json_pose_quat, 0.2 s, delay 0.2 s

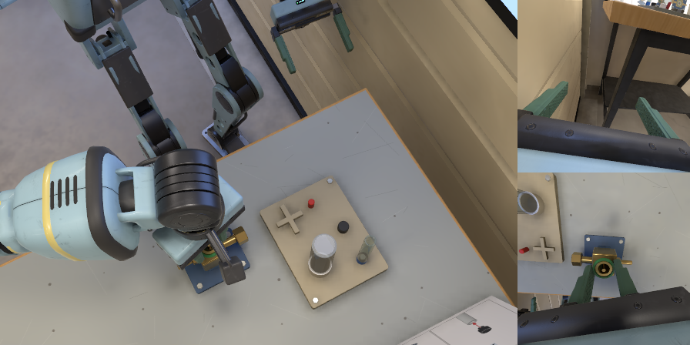R 490 -211 945, 0 0 -100, 13 -99 0, 33. L 256 198 738, 92 -25 -29, -27 -96 -4, 110. Camera 742 -283 1789, -32 21 -92, 61 79 -3
{"right": {"position": [0.490, -0.211, 0.945], "rotation": [0.000, 0.998, 0.066, 0.001], "gripper": 0.033}, "left": {"position": [0.256, 0.198, 0.738], "rotation": [0.066, 0.794, -0.120, 0.592], "gripper": 0.110}}

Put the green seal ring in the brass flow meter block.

{"right": {"position": [0.490, -0.211, 0.938], "gripper": 0.000}}
